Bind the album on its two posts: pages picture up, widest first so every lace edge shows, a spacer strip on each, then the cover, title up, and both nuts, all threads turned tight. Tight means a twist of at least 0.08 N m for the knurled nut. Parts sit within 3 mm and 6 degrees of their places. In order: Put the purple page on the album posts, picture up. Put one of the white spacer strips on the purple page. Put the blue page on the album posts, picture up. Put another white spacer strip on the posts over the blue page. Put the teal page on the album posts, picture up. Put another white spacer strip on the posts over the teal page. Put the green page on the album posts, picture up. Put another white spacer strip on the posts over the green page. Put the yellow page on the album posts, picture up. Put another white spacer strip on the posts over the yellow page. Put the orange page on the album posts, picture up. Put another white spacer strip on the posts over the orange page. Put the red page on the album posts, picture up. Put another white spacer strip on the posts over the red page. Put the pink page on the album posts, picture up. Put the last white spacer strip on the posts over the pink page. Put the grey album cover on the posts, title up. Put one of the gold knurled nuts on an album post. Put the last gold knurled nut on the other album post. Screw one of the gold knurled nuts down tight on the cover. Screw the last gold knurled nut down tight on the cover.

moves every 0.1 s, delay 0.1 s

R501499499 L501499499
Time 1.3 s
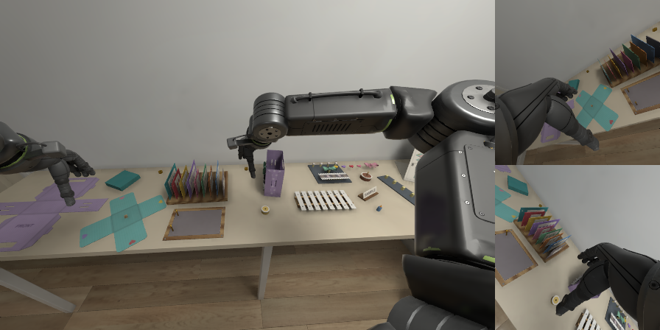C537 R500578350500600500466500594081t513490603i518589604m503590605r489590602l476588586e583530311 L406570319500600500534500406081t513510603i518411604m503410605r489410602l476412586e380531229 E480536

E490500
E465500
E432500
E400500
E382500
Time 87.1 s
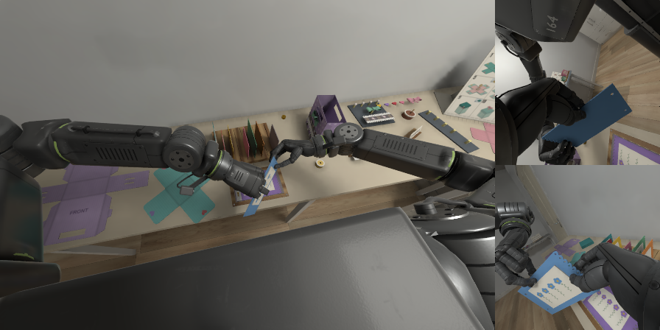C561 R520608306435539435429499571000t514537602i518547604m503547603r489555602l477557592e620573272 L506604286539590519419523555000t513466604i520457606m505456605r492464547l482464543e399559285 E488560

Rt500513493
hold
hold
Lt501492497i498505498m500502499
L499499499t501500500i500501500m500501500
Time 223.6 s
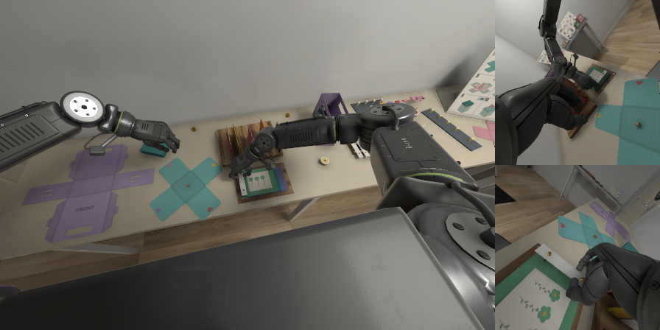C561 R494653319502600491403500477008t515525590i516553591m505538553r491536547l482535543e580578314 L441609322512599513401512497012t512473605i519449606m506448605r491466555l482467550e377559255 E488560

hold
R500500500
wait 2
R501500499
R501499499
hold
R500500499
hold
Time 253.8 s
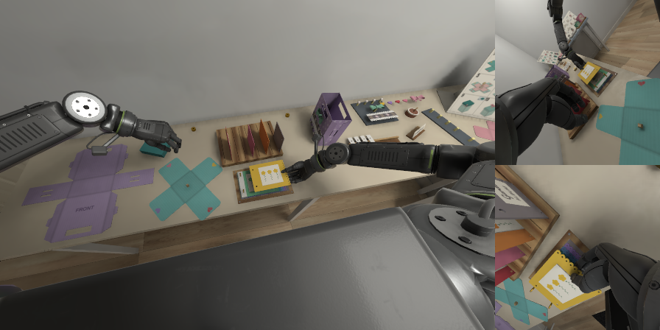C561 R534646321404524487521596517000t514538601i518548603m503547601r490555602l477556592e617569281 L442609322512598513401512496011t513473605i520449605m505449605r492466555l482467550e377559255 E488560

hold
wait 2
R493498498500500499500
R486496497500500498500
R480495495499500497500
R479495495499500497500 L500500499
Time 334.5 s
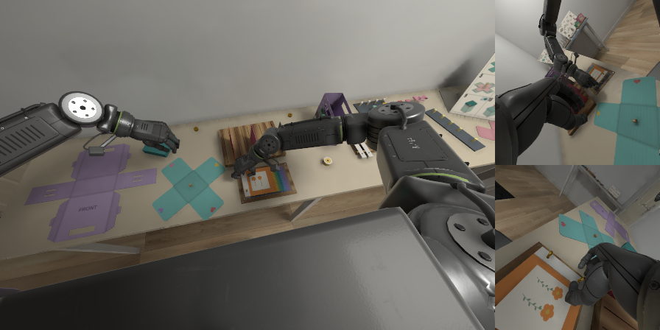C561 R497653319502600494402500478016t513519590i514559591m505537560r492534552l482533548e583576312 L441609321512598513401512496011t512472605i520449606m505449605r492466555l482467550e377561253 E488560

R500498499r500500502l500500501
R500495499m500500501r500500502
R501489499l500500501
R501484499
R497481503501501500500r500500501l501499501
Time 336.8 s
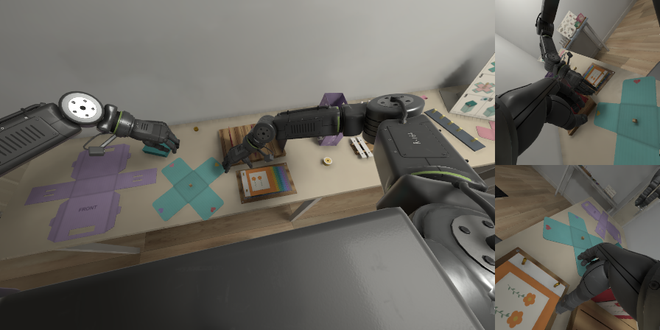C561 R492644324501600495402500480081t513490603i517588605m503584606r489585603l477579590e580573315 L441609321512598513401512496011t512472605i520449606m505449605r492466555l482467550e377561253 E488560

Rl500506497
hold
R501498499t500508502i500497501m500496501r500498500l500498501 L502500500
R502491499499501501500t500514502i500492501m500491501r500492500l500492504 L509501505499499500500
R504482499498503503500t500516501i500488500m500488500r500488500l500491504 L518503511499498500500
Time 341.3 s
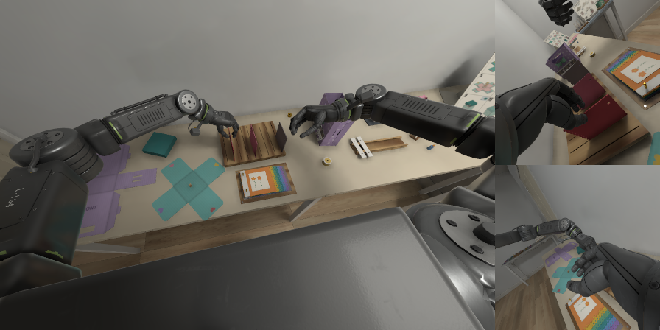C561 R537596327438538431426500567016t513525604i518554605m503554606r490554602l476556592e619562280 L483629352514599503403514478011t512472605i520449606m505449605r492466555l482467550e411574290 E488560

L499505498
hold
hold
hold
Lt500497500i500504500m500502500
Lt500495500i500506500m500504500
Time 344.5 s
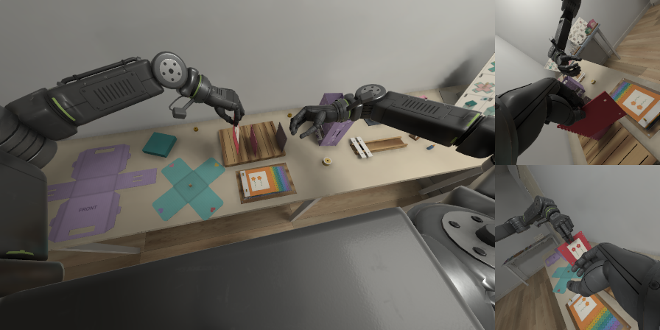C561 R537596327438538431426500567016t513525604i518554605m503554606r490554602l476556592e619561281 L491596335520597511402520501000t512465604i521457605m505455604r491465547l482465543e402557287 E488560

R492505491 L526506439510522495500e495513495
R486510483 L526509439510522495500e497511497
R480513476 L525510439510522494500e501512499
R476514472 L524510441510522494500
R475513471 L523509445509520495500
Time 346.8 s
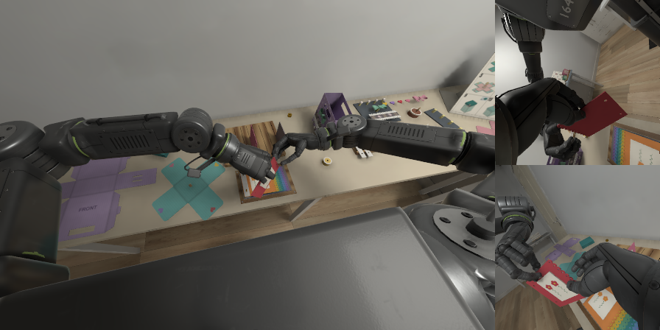C561 R523606310435538434430503571016t513525604i518554605m503554606r490554602l476556592e620563277 L510601294539590519419523555000t512465604i521457605m505455605r491464547l482465543e403566287 E488560

R490505490
R495502494500500500500
hold
hold
hold
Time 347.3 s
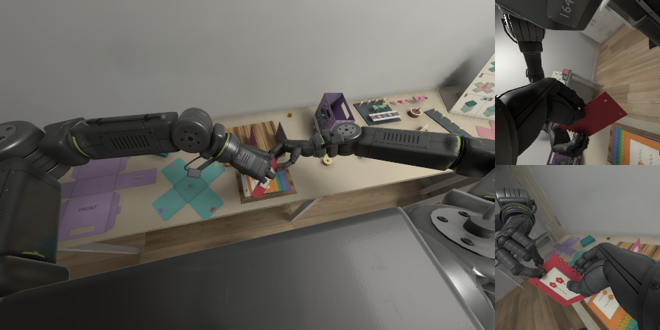C561 R519608306434538435430503572016t513525604i518554605m503554606r490554602l476556592e620564278 L510601294539590519419523555000t512465604i521457605m505455605r491464547l482465543e403566287 E488560

Rt500505500i500497500m500497500r500501500
Rt502512497i500494498m500494497
Rt502512497i500494498m500494497
Rt502513496i500494498m500494497
Rt502510497i500494498m501494497
Rt501511496i500494498m501494497 Lt501486495i496510496m500505498
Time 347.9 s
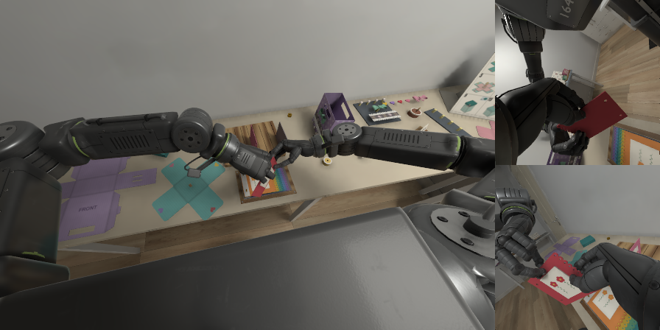C561 R519608306435538435430503572000t514536602i518547603m503548603r490555602l476556592e620564278 L510601294539590519419523555000t512465604i521457605m505455604r491464547l482465543e403566287 E488560

Rt501512495i500494498
Rt501514493
Rt501514492i499494497
Rt501514492
Rt500514492
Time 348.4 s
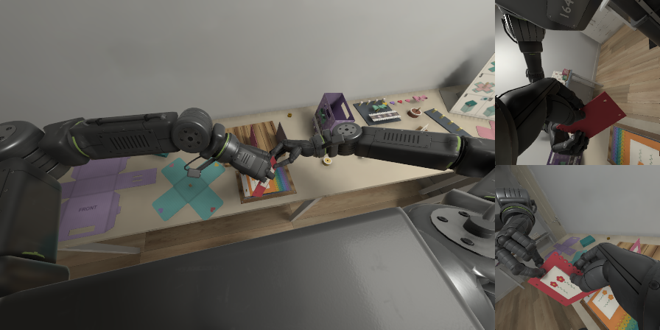C561 R520608306435538435430503572000t514538601i518547603m504548603r490555602l476556592e620564278 L510601294539590519419523555000t512466604i519457605m505456605r491464547l482465543e403565287 E488560

hold
hold
Lt501493497i500505498m500502499
L500499498t500501500i500501500m500501500
L500498498i500499500m500499500
L499496498t500501500i500498500m500498500
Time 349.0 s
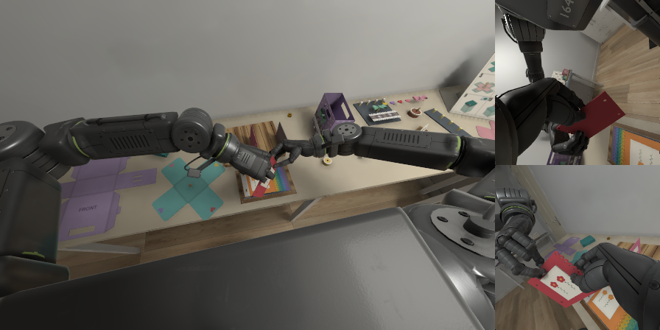C561 R520608306435538435430503572000t514538601i518547603m504548603r490555602l476556592e620564278 L510600294539590519419523555000t512468605i519456606m505456605r491464547l482465543e403566287 E488560

L495489496t500501500i500497500m500497500
L489480495t500502500i499497500m500496500e491487495
L478471496499498500500t501505500i499494500m500495501r500502502l500501503
R499500499 L468468499498495501500i500495500r500502503
R499502500497502499500 L455475507496491502500t501503500i501496500m500497500r500502506l501502505
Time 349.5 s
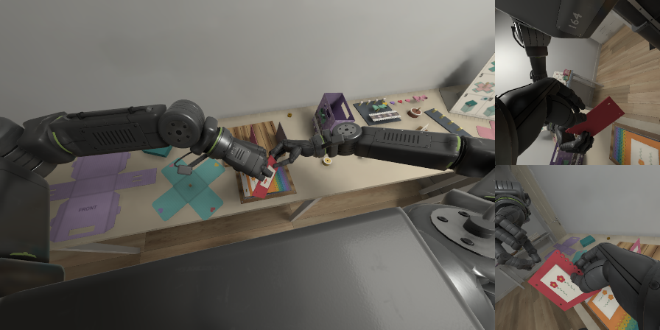C561 R519608306434538435430503572000t514539601i518548603m504547602r490555602l476556592e620564278 L506594293538590520419523554008t512471605i518451606m505451605r491465548l482465544e400562285 E488560

R500504501493504497500 L446485514495488504500l500501503
R502507502489507495500 L440497521494486505500l500500503e465496461
R504510503485509494500 L439507525494485505500r500500502l500500501e469497461
R505512503483511493500 L440515527494485505500r500500502l500500501
R505513504482512492500 L441520528494485505500l501500501
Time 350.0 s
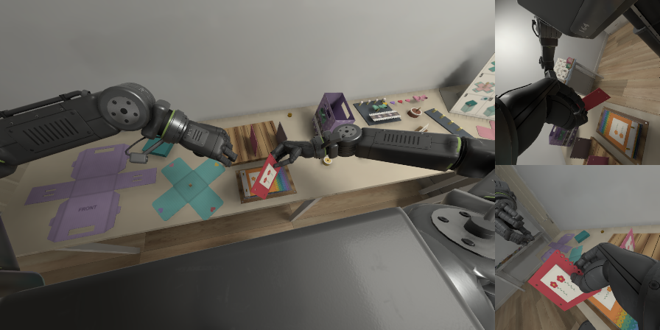C561 R520610308431533436437516576000t514539601i518548603m504547602r490555602l476556592e620564277 L484590301530593519410522537012t513473605i519449606m505448605r491466554l482467548e386558271 E488560

R505513504481513491500 L443525528494485505500
R506514504481513490500 L444527528494484505500r500500501
R506513504481513490500 L445529528494484506500l500500501
R506514505481514490500 L445529528494485506500
R506514505481514490500 L448526526495486506500l500501501
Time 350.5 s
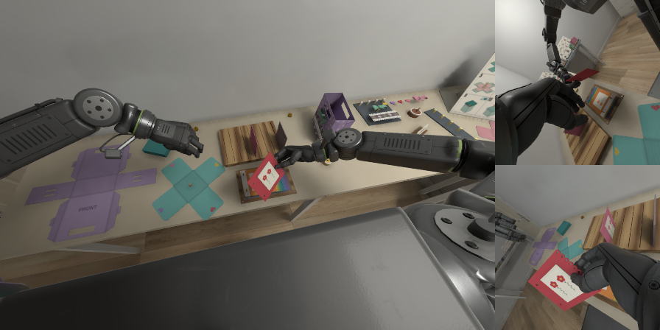C561 R523616310424526441455544577000t514539601i518548603m504547602r490555602l476556592e621563277 L460601313520597516403518514012t513473605i519448606m505448605r491466555l482467549e379561259 E488560

R506514505482514490500 L453523523496487505500e496500491
R506514504482514490500 L461517519497489504500
R506514504482514490500 L471512514498492503500
R507515504482514490500 L483506508498495502500
R507515505483515490500 L492503503
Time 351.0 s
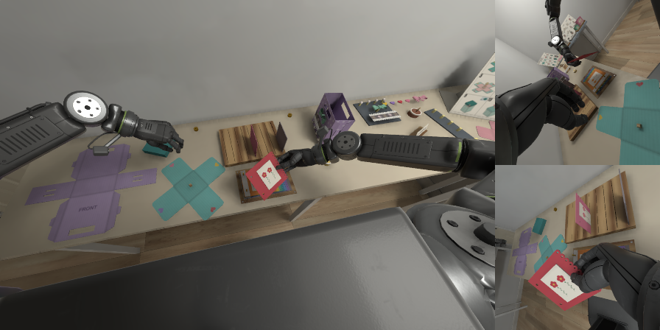C561 R525622312416522450478569569000t514539601i518548603m504547602r490555602l476556592e621563277 L443609322513598513401513498012t513473605i519448606m505448605r491466556l482467550e377562255 E488560

R507515505483515490500e498495507
R507515505483516489500e497495508
R507515505484516489500e497497507
R507516505484516489500
R507517505485517490500
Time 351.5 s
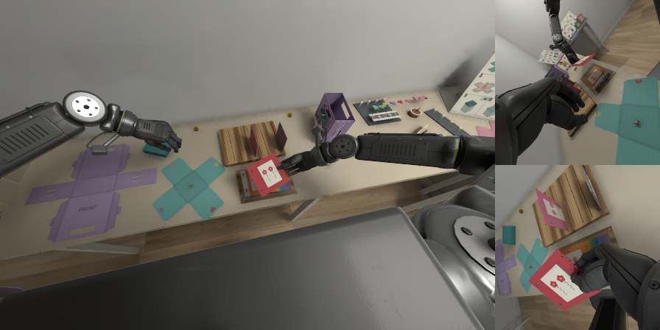C561 R528629315410525464502585552000t514539601i518548603m504547602r490555602l476556592e620561279 L442609322512599512401512497012t513473605i519448606m505448605r491466556l482467550e377562255 E488560

R507517505485518490500
R507517505486518490500
R506517505486518490500
R506518505487516491500
R505519504489514493500
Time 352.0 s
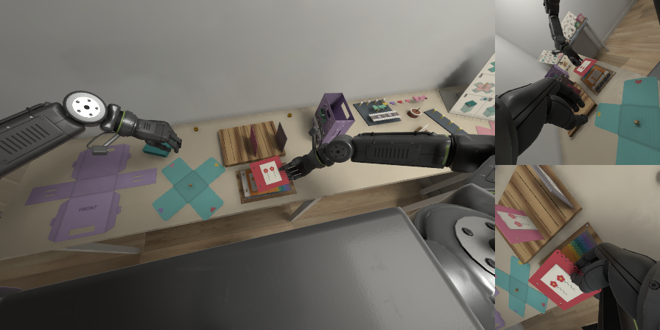C561 R530636318407532481525592530000t514539601i518548603m504547602r490555602l476556592e618562282 L442609322512599512401512497012t513473605i519448606m505448605r491466556l482467550e377562255 E488560

R503521502493509495500
R502521500
R501516499499502499500
hold
R500503499
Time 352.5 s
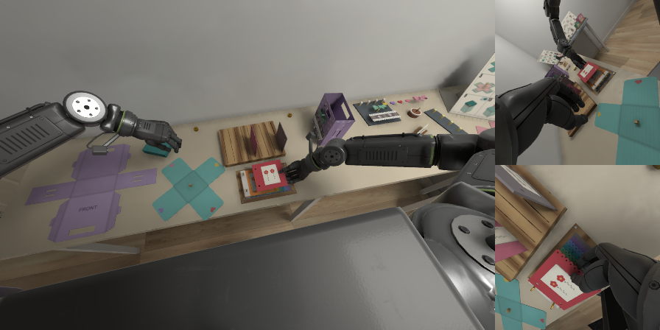C561 R531644319407535488533593519000t514539601i518548603m504547602r490555602l476556592e616564285 L442609322512599512401512497012t513473605i519448606m505448605r491466556l482467550e377562255 E488560

hold
hold
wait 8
R494498498499500498500
R487497497497499496500
R481495496496499495500e488500518
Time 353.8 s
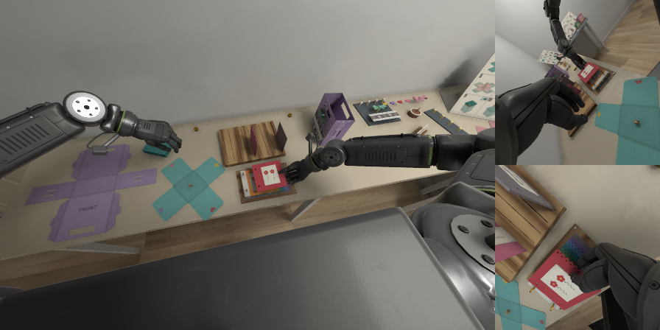C561 R531645319407536488533592519000t514539601i518548603m504547602r490555602l476556592e616565286 L442609322512599512401512497012t513473605i519448606m505448605r491466556l482467550e377562255 E488560

R479495496496499495500e487500519
R480496496e487499518
R483498495499500498500
R485500495
R487501496
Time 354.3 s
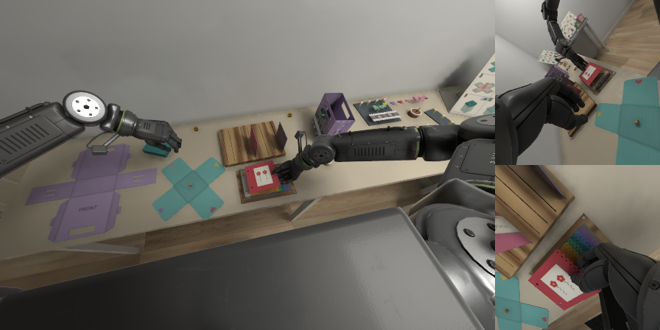C561 R524644318410540485538591516000t514539601i518548603m504547602r490555602l476556592e611565292 L442609322512599512401512497012t513473605i519448606m505448605r491466556l482467550e377562255 E488560

R490502497
R494503498
R498504498
R500504499
R501503499
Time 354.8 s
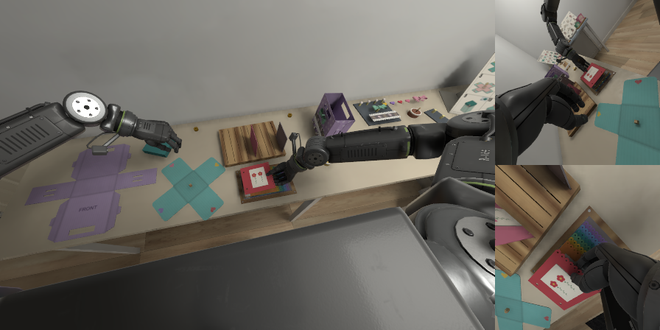C561 R520645317410541485538591515000t514539601i518548603m504547602r490555602l476556592e609566295 L442609322512599512401512497012t513473605i519448606m505448605r491466556l482467550e377562255 E488560

hold
R500501498
R499501498
R499501498
R498501499
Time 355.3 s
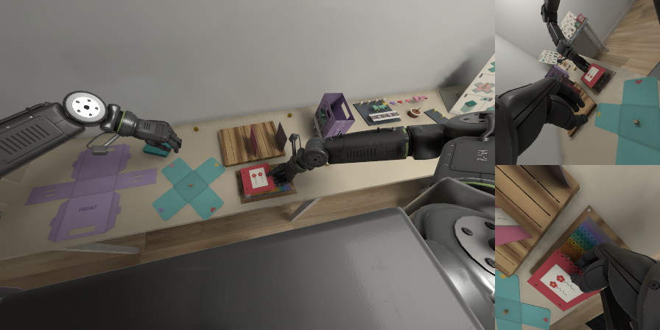C561 R520646317410540485538591515000t514539601i518548603m504547602r490555602l476556592e609566295 L442609322512599512401512497012t513473605i519448606m505448605r491466556l482467550e377562255 E488560

R499501501
R500501501
R502502500
hold
hold
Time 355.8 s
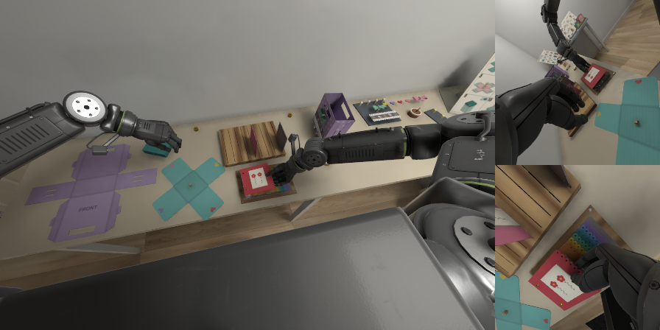C561 R520647317410540485538591515000t514539601i518548603m504547602r490555602l476556592e608567296 L442609322512599512401512497012t513473605i519448606m505448605r491466556l482467550e377562255 E488560

R501501499
hold
R500500499
hold
hold
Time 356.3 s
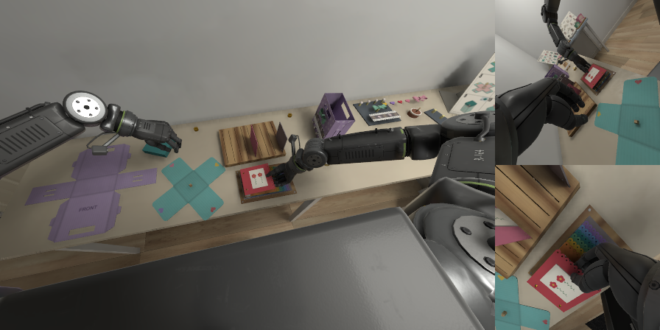C561 R520647317410541485538591515000t514539601i518548603m504547602r490555602l476556592e608567296 L442609322512599512401512497012t513473605i519448606m505448605r491466556l482467550e377562255 E488560

hold
hold
hold
R500499498500500497500
R500499498501500495500
R500499498501500495500
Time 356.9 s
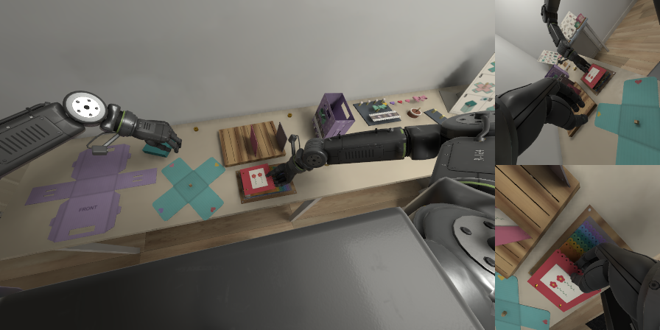C561 R520647317410541485539591515000t514539601i518548603m504547602r490555602l476556592e608567296 L442609322512599512401512497012t513473605i519448606m505448605r491466556l482467550e377562255 E488560

R500499499
hold
hold
hold
R500497499501500495500t500507497i500496499m500497499
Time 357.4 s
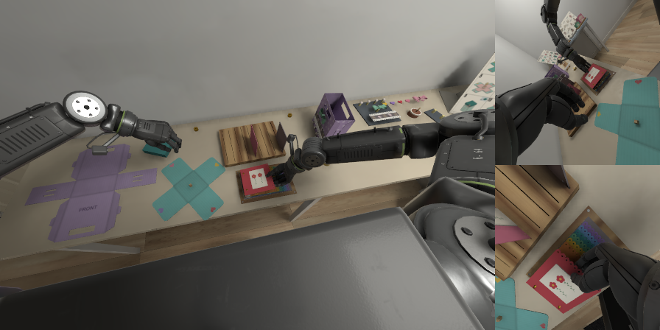C561 R520647317412545486543589516000t514539601i518548603m504547602r490555602l476556592e608567296 L442609322512599512401512497012t513473605i519448606m505448605r491466556l482467550e377562255 E488560

R500494499501500491500t500499500i500499500m500499500
R500492499502500488500i500501500m500501500r500501500l500501500
R501493500502500487500t500499500i500502500m500502500r500502500l500502500
R504494500503500487500t500499500i500503500m500503500r500503500l500503500
R507494501503500487500t500498500i500503500m500503500r500504500l500504500
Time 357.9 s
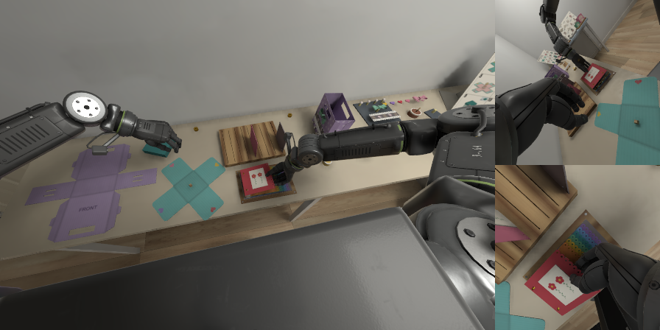C561 R520646317418555486553583517000t514537601i518550604m504549603r490556602l476557592e606566299 L442609322512599512401512497012t513473605i519448606m505448605r491466556l482467550e377562255 E488560

R511492501502500487500t499487502i500510501m500510501r500508500l500508500
R513489501502500488500t499479503i500516501m500514502r500513500l500512500
R513481501t499474503i500520501m500519502r500515500l501513500e503486499
R511475501501499496500t499478501i500517500m499516501r500513500l501511499
R508475502502494498500t499485500i499510500m499512500l501505499
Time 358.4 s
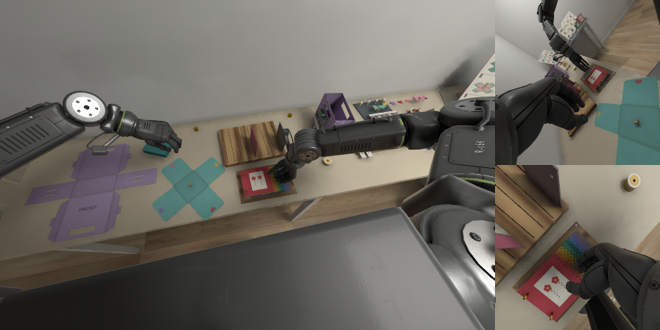C561 R524642318428569488566572520034t513518604i518566605m504564605r490570603l476570592e605563300 L442609322512599512401512497012t513473605i519448606m505448605r491466556l482467550e377562255 E488560

R507480504504487499500r500502500l500503499
R505485506505481499500m500503500
R505489507506478499500
R504491507507477499500
R504492507507476499500
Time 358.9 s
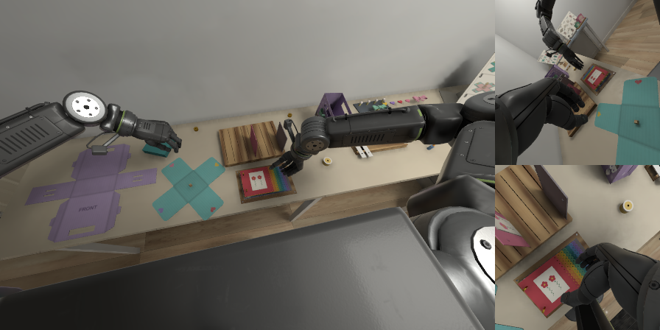C561 R527634320433571479563570535059t512504604i517576605m503575605r490576603l477576591e608558298 L442609322512599512401512497012t513473605i519448606m505448605r491466556l482467550e377562255 E488560

R504491507508476499500
R504491507508476500500
R504492507508476500500
R504492508507476500500e502493499
R504492508507476500500e501493499
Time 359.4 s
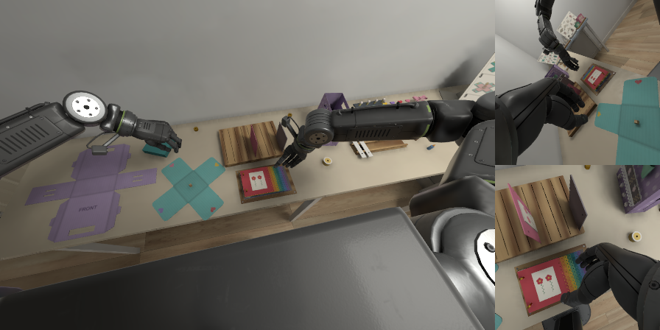C561 R529631322443575466546564561060t512503604i517576605m503576605r490576603l477576591e609556296 L442609322512599512401512497012t513473605i519448606m505448605r491466556l482467550e377562255 E488560

R504492508508476501500e502494498
R504492507508476501500
R504492507508476501500
R504492507508476501500
R504492507508477501500
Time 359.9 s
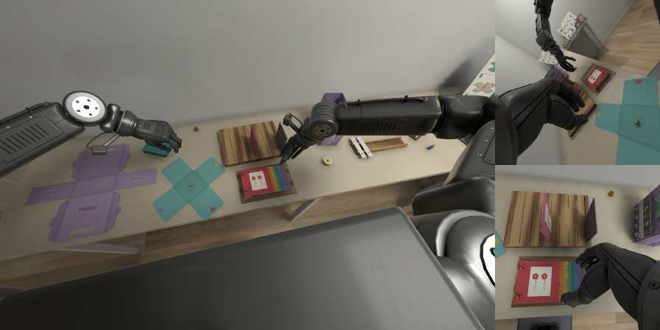C561 R531628326456578456521556580060t512503604i517576605m503576605r490576603l477576591e610554295 L442609322512599512401512497012t513473605i519448606m505448605r491466556l482467550e377562255 E488560

R503492506509477502500
R503492506509477502500
R503492506509476502500
R503492507509476502500
R503492506509477502500
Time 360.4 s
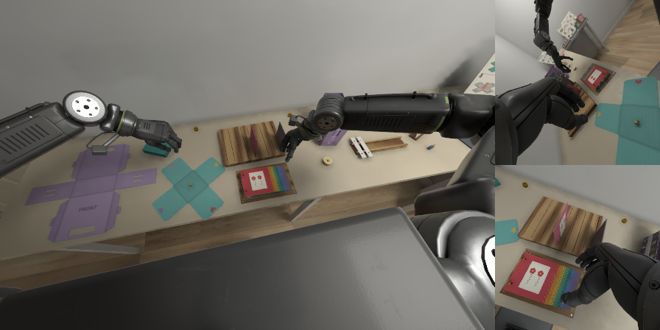C561 R533625329470583454492546588060t512503604i517576605m503576605r490576603l477576591e612554293 L442609322512599512401512497012t513473605i519448606m505448605r491466556l482467550e377562255 E488560

R504492506510477502500
R504492506510477502500
R504493506510477502500e500497498
R503493506510477502500e499496500
R503493506510477502500
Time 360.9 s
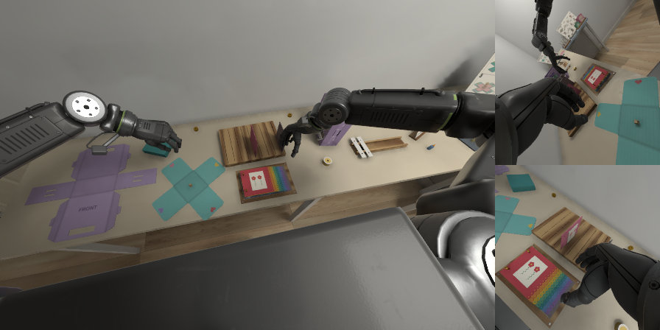C561 R535622332482589457461534586060t512503604i517576605m503576605r490576603l477576591e613553291 L442609322512599512401512497012t513473605i519448606m505448605r491466556l482467550e377562255 E488560

R503492506510477502500
R504492505511477502500
R504492505511477502500
R504493505511478502500
R503493505511478502500
